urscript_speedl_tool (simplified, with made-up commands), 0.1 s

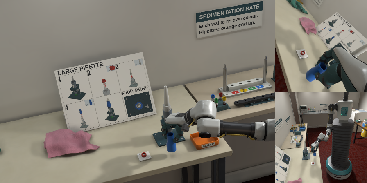R 36 1020 1391, -21 97 15, -77 -25 58, 21, tips 15 29 124, 24 64 125, 5 65 125, -10 43 56, -22 42 51. Base. Camera 1910, -5 50 87, 100 10 0

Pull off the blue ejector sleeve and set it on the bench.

speedl(in_tool([-0.005, -0.005, -0.002, 0.00, 0.00, 0.00]), a=5)
rq_move(240)
set_thumb([0.000, 0.000, 0.000])
set_index([0.000, 0.000, 0.000])
set_middle([0.000, 0.000, 0.000])
set_ring([0.000, 0.000, 0.000])
set_little([0.000, 0.000, 0.000])
set_base([0.000, 0.000, 0.00])
